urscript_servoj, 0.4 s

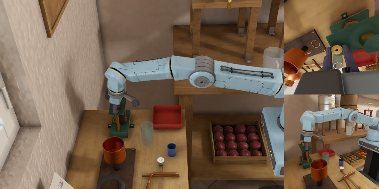R joints -1 72 -13 29 -12 84 -18, 812 -27 169, 15 -2 -99, -19 -98 -1, 25. Torso joints 582. Camera 544 1181 1224, 10 -78 -62, -100 -7 -6
servoj([-0.0161, 1.2617, -0.2193, 0.5062, -0.2123, 1.4603, -0.3211])
rq_move(166)
set_torso([0.582])

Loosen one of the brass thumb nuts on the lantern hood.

servoj([0.0256, 1.2719, -0.0966, 0.4764, -0.3255, 1.5465, -1.1128])
rq_move(200)
